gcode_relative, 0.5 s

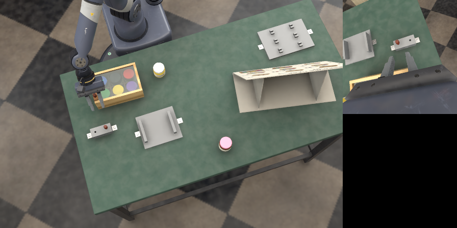R 442 -239 110, 60 -1 -80, -2 -100 0, 32. Base. Camera 1105 -55 1652, -32 6 -94, 31 95 -5

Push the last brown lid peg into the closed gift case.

G91 G1 X67.2 Y1.1 Z-21.1 A0.0 B0.4 C0.8 S32.5
